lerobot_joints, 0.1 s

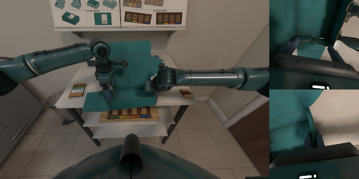R joints 87 38 -98 117 50 -75 83, 496 -108 48, 56 5 -82, 7 -100 -1, 15. L joints 88 32 -86 96 90 -93 -22, 468 111 81, 0 -1 -100, -100 -5 0, 100. Torso joints 300. Base. Head -1 44. Camera 109 -2 431, 72 -2 -70, -2 -100 0
{"right_j1.pos": 87.4, "right_j2.pos": 38.3, "right_j3.pos": -98.0, "right_j4.pos": 116.8, "right_j5.pos": 49.5, "right_j6.pos": -74.9, "right_j7.pos": 82.5, "right_grip.pos": 14, "left_j1.pos": 88.5, "left_j2.pos": 31.8, "left_j3.pos": -85.7, "left_j4.pos": 96.4, "left_j5.pos": 89.7, "left_j6.pos": -93.1, "left_j7.pos": -22.4, "left_grip.pos": 91, "t1.pos": 299.7, "forward.pos": 0.0, "left.pos": 0.0, "turn_left.pos": 0.0, "pan.pos": -1.4, "tilt.pos": 44.4}

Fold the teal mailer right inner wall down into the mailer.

{"right_j1.pos": 87.5, "right_j2.pos": 40.5, "right_j3.pos": -98.2, "right_j4.pos": 116.9, "right_j5.pos": 51.0, "right_j6.pos": -71.5, "right_j7.pos": 80.1, "right_grip.pos": 7, "left_j1.pos": 87.7, "left_j2.pos": 32.1, "left_j3.pos": -86.9, "left_j4.pos": 97.3, "left_j5.pos": 87.7, "left_j6.pos": -92.1, "left_j7.pos": -22.4, "left_grip.pos": 91, "t1.pos": 299.3, "forward.pos": 0.1, "left.pos": 0.0, "turn_left.pos": 0.0, "pan.pos": -1.4, "tilt.pos": 44.3}
